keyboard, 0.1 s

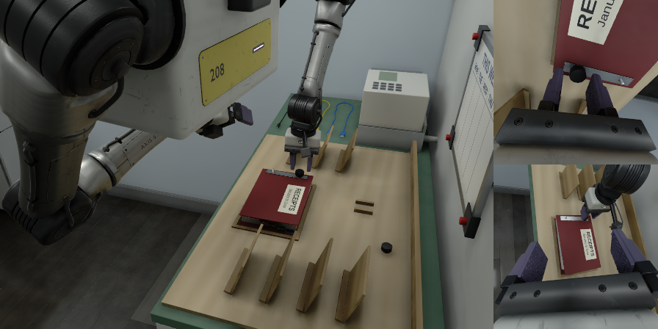R -48 436 904, 55 55 63, 83 -47 -31, 94. L 146 623 1013, 0 100 -1, -97 0 23, 36. Base. Camera 721, -1 52 85, 100 2 0

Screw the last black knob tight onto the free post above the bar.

L> d4 r2 s6 q9
